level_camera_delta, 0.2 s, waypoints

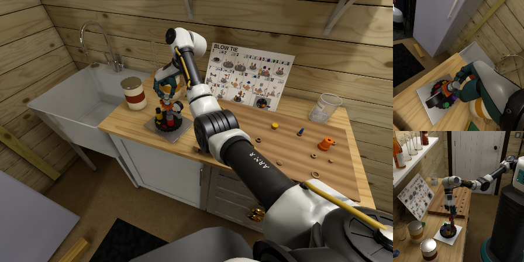R -122 430 579, -3 100 0, -100 -3 6, 17, tips 15 31 124, 24 63 125, 6 63 125, -10 43 56, -22 42 51. Base. Head -21 48. Camera 1548, 0 75 67, 100 0 0

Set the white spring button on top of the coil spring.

R499502500500500500485t501510497i499495498m500494497r500500500l501500500 B500500500
